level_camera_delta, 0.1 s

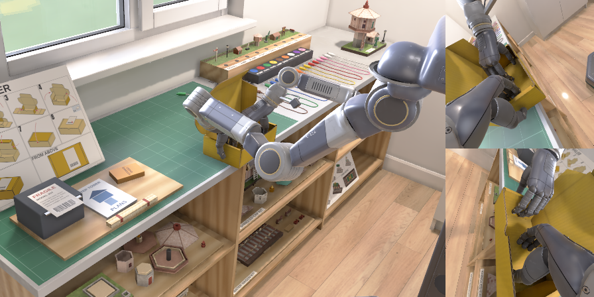R 144 795 1422, -1 100 1, -92 -1 -39, 54, tips 14 10 125, 21 81 126, 4 78 125, -12 79 122, -28 81 109. L 56 782 1312, 1 100 1, -61 2 -79, 21, tips 16 -37 122, 21 -73 126, 4 -72 125, -12 -71 121, -28 -68 109. Base. Camera 1572, 3 50 86, 100 -6 0

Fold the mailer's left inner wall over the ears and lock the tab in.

R504517499499501499485t506508500i499493499m501500500r500500500l500500500 L497497499504500497483t500494497i499513497m500506498r500501500l500502500 B500500500
